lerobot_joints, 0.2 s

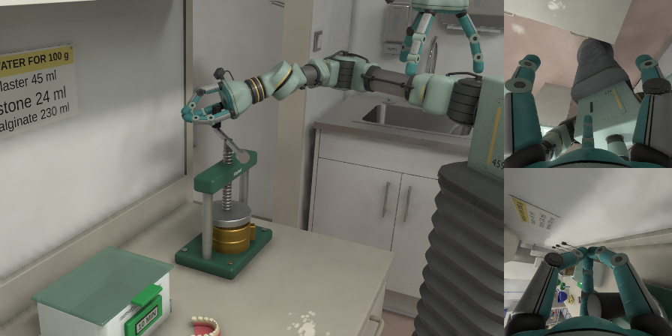R joints 96 67 -92 104 45 -45 -105, 678 -399 315, 96 3 -29, -29 -1 -96, 0, tips 0 -8 147, 7 3 147, -6 3 147. L joints 140 5 -83 84 -87 129 -48, 310 -51 485, 0 0 -100, 0 -100 0, 142, tips 0 82 147, 71 -41 147, -71 -41 147. Torso joints 443. Camera 950 768 643, -32 -88 -36, -94 33 4
{"right_j1.pos": 95.6, "right_j2.pos": 67.5, "right_j3.pos": -92.2, "right_j4.pos": 103.6, "right_j5.pos": 45.2, "right_j6.pos": -45.2, "right_j7.pos": -104.6, "right_grip.pos": 0, "right_thumb_x.pos": 0.0, "right_thumb_y.pos": -8.2, "right_thumb_z.pos": 146.8, "right_index_x.pos": 6.5, "right_index_y.pos": 2.9, "right_index_z.pos": 146.9, "right_middle_x.pos": -6.4, "right_middle_y.pos": 3.0, "right_middle_z.pos": 146.8, "left_j1.pos": 139.6, "left_j2.pos": 4.9, "left_j3.pos": -83.4, "left_j4.pos": 83.9, "left_j5.pos": -86.9, "left_j6.pos": 128.6, "left_j7.pos": -48.2, "left_grip.pos": 100, "left_thumb_x.pos": 0.0, "left_thumb_y.pos": 82.0, "left_thumb_z.pos": 146.6, "left_index_x.pos": 71.1, "left_index_y.pos": -41.1, "left_index_z.pos": 146.5, "left_middle_x.pos": -71.1, "left_middle_y.pos": -41.0, "left_middle_z.pos": 146.5, "t1.pos": 443.4}

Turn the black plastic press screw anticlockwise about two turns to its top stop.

{"right_j1.pos": 94.9, "right_j2.pos": 57.0, "right_j3.pos": -92.3, "right_j4.pos": 90.9, "right_j5.pos": 45.5, "right_j6.pos": -42.7, "right_j7.pos": -106.5, "right_grip.pos": 0, "right_thumb_x.pos": 0.0, "right_thumb_y.pos": -4.2, "right_thumb_z.pos": 144.2, "right_index_x.pos": 1.3, "right_index_y.pos": -0.5, "right_index_z.pos": 143.6, "right_middle_x.pos": -1.2, "right_middle_y.pos": -0.3, "right_middle_z.pos": 143.6, "left_j1.pos": 139.5, "left_j2.pos": 5.0, "left_j3.pos": -83.6, "left_j4.pos": 83.8, "left_j5.pos": -87.0, "left_j6.pos": 128.6, "left_j7.pos": -48.4, "left_grip.pos": 100, "left_thumb_x.pos": 0.0, "left_thumb_y.pos": 82.0, "left_thumb_z.pos": 146.6, "left_index_x.pos": 71.1, "left_index_y.pos": -41.1, "left_index_z.pos": 146.5, "left_middle_x.pos": -71.1, "left_middle_y.pos": -41.0, "left_middle_z.pos": 146.5, "t1.pos": 443.4}
